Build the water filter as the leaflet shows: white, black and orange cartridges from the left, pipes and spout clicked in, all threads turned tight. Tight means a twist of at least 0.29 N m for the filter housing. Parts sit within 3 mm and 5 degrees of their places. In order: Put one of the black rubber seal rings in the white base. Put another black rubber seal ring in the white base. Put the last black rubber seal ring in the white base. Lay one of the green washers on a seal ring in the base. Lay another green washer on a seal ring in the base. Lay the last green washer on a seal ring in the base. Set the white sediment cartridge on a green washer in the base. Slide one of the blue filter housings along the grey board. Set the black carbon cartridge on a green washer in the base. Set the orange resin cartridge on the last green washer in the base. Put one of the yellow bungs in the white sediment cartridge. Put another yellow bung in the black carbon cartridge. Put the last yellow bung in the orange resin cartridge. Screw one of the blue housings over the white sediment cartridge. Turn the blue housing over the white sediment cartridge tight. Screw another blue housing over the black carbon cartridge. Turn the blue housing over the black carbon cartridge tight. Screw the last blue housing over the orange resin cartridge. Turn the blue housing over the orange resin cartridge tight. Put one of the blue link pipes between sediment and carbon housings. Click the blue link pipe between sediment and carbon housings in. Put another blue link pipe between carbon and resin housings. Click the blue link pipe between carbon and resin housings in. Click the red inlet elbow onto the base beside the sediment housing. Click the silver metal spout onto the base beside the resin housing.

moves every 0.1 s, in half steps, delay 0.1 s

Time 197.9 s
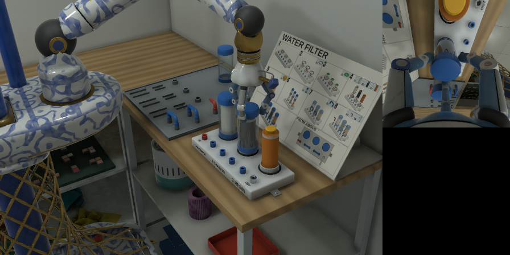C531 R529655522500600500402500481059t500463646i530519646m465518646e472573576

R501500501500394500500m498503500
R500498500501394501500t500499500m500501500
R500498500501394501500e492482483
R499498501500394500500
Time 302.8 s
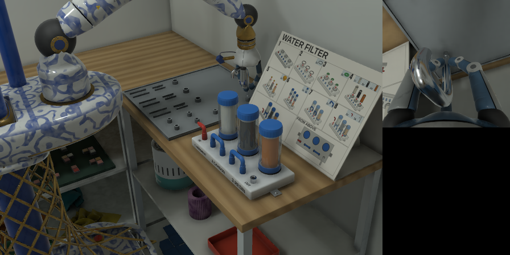C531 R538678606503600506539494592010t500488646i511506647m488506647e468574588

Rt500502498i494497497m507497497
Rt500506496i487493494m513493494
Rt500507496i485492493m514491493
R500498500t500507496i487494493m513493493
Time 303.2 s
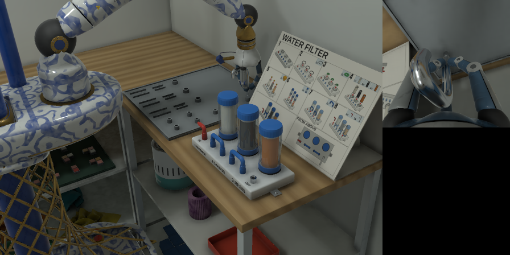C531 R538678606503600506539494592007t500490646i511505646m489506646e468574588

R499490499
R499480499
R499474499
R500470497i488495494
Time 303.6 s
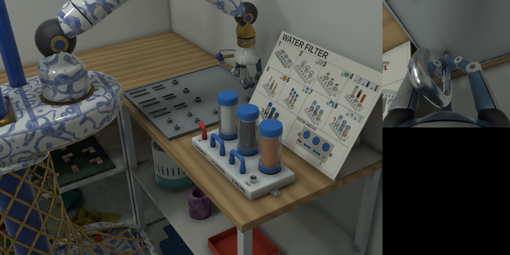C531 R538676606503600506539494592007t500490646i510505646m489505646e468573588

R500452492
R498430483
R495416461499500501500
R493418439t500508496i486495493m514494493
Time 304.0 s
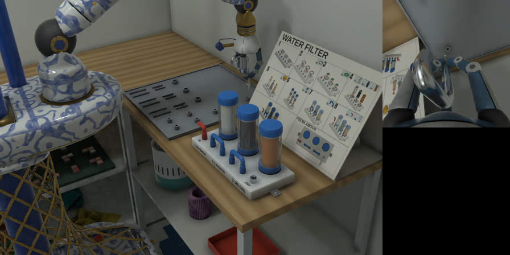C531 R537664603503600506539494592007t500490646i510505646m489505646e465567586

R494430419t500509495i485494492m515493492
R492442405t500511494i483493490m517492490
R490450399500500503500
R490456396
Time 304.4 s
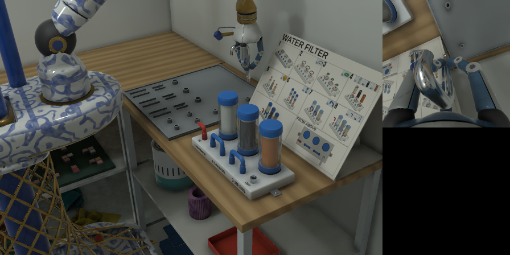C531 R536649585503600505539494592006t500490646i510505646m489505646e460556577

R490458393i483493490m518492490
R487460393t500509496i485495492m515493492
R489464395497500503500t500507496i487496493m513495493
R489468392e495492464
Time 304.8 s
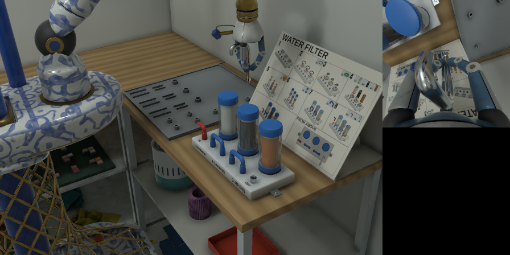C531 R533641562502600505539494592006t500490646i510505646m489505647e457550567

R492474389t500508496m514494493
R489480389t500507496m513494493
R488488387
R489494389
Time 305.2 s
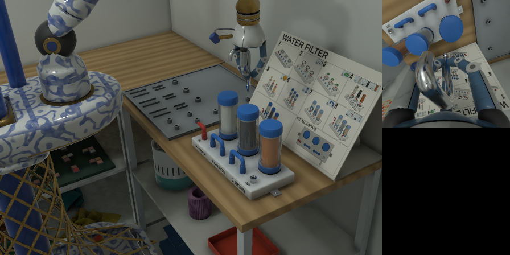C531 R530636538501600505539495592007t500490646i510505646m489506647e456548558

R489496389500500503500
R489498386
R489506386
R488518390
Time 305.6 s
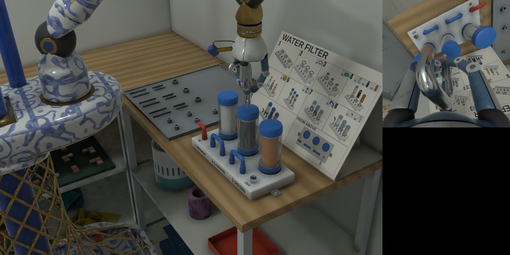C531 R528635514500600505539496592007t500490645i510505646m489505647e458551547

R489536397
R491556406497500500500t500508496i486496493m514494492
R492576422
R493590439t500509495i485495492m516494491
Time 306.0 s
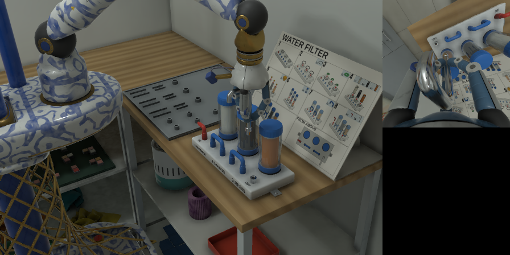C531 R526645493499600504539496592007t500490645i510506646m489505647e461558535

R497590455t500510495i483494491m518493490e527552470
R502580469499500501500t500511494i483493490m518492489
R509558486
R514536501i482493490
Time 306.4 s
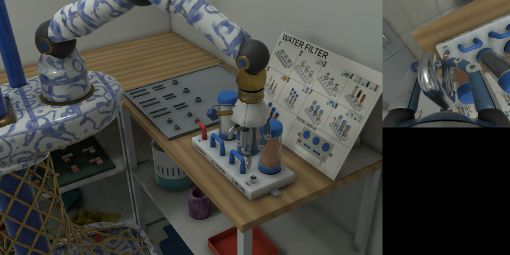C531 R526663484498600504539497592006t500490645i510506646m489506646e466570527

R510516505
Rt500506497i487496493m513495493
hold
Rm514495493
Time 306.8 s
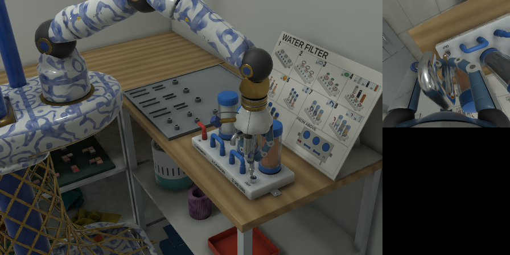C531 R527666484498600504539497592007t500490645i510506646m489506647e468573527

hold
hold
R504504504503498497500
R507508507506496495500
R504510507506498495500
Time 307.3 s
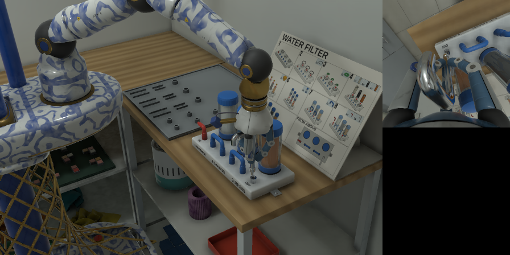C531 R528666485500600505538496592007t500490645i510506646m489506647e468573527

R503510506504498496500
R501512504
R501514501
R500514500
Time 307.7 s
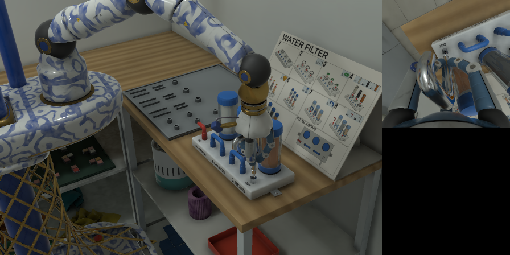C531 R529669486502600508537492593007t500490645i510506646m489506647e468574525

R500514500
R500514500
R500512500
R500508500
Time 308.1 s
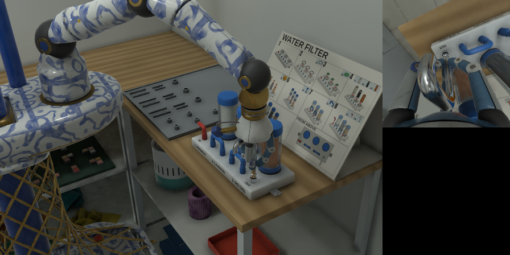C531 R529672486502600508537492593007t500490645i510506646m489506647e468576525

hold
R500502500t500508496i485495492m516494491
Rt500509495i484495491m518493490
Rt500510495i482494490m519492489
R500508500
R500512500
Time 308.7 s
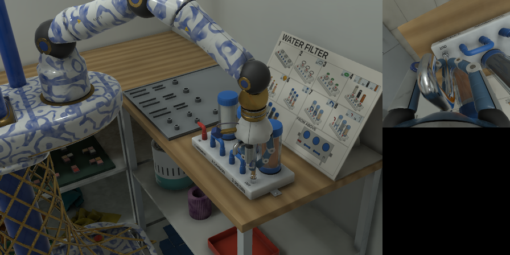C531 R529673486502600508537492593006t500491645i510506646m489506647e469576525

R500516500m519493489
R501520501
R501520501
Ri483490490m517490490
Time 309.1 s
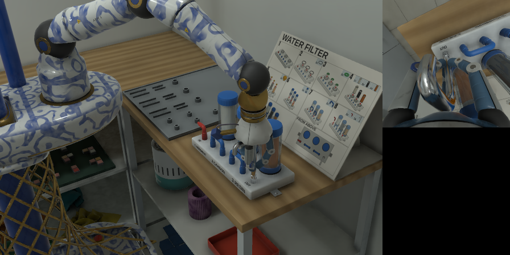C531 R529673486502600507537492593006t500491645i510506646m490506646e469576524

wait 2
R501510501
R501504501
R501498501
R500494500
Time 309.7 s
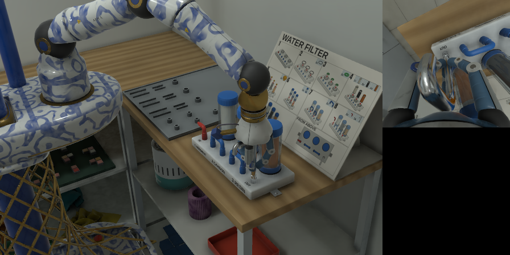C531 R529673486502600508537492593006t500491645i510506646m489506646e469576525

R500494500
Ri485492491m516492491
Rt500511494i483491490m517491490
hold
Rt500508495i487493492m513493492
Rt500503499i495498498m505498498
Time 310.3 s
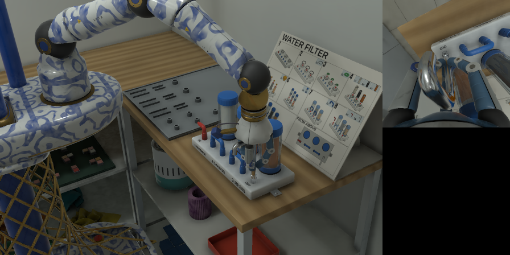C531 R529673486502600508537492593006t500490646i511505647m489505647e469576525

Rt500499500i501500500m499500500
Rt500499500i501501500m499501500
R500498500t500498499i501501499m498501499
Rt500498500i501501499
Rt500494500i504503499m495503500
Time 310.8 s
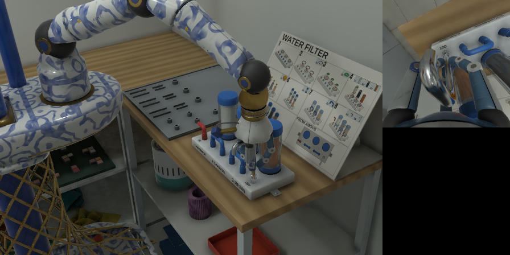C531 R529672486502600507537492593011t500488646i513506647m488506647e468576525

Rt500489500i510507499m491506500
Rt500487501i510507500m490507501
Ri507505500m493505500
hold
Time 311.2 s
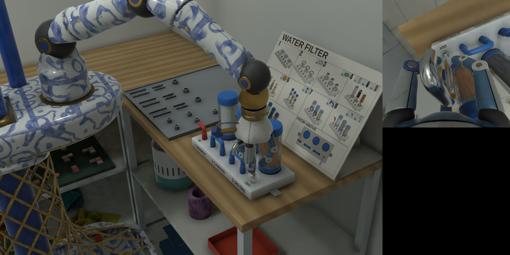C531 R529672486502600508537492593029t500478646i520511646m480511646e468576525

hold
R500498500
R502486496
R505470493
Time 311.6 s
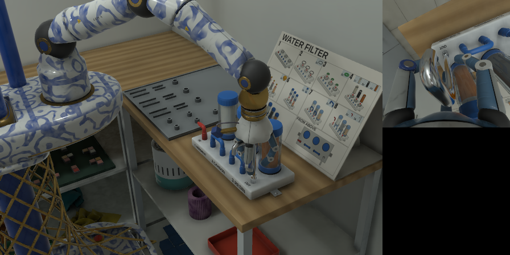C531 R529672486502600508537492593037t500473647i523514646m477513646e468576525

R503450495
R503432497
R500418500
R500414500
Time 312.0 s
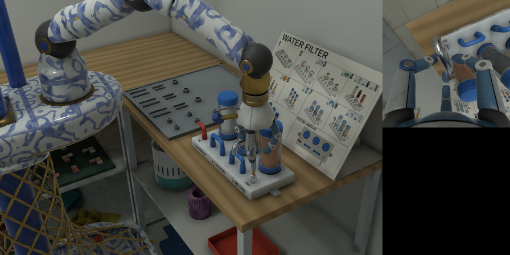C531 R529660485502600507537492593037t500473647i523514646m477513646e467572525

R500424500
R499440499
R499458499
R500472500
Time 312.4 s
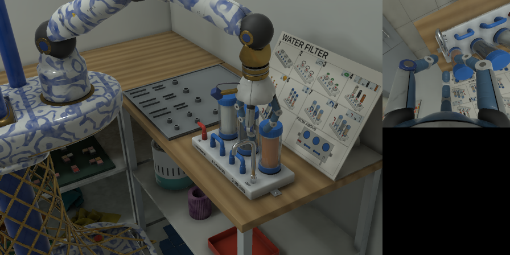C531 R529645485502600507537492593037t500473647i523514646m477513646e464566526

R500486500
hold
hold
hold
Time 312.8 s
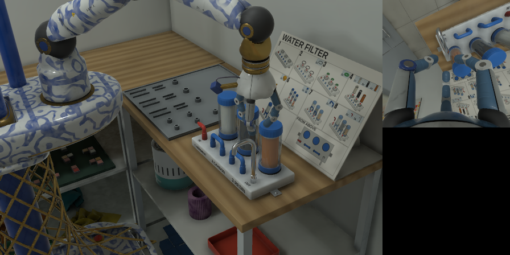C531 R529642485502600508537492593037t500473647i523514646m477513646e463565526

hold
hold
hold
hold
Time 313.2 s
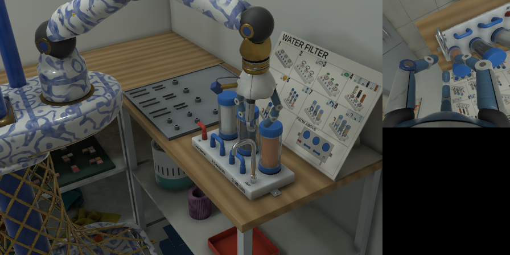C531 R529642485502600508537492593037t500473647i523514646m477513646e463565526

hold
hold
hold
hold
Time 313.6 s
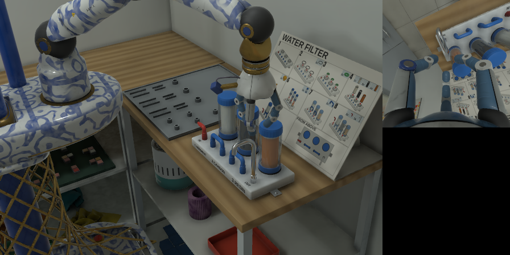C531 R529642485502600508537492593037t500473647i523514646m477513646e463565526

done
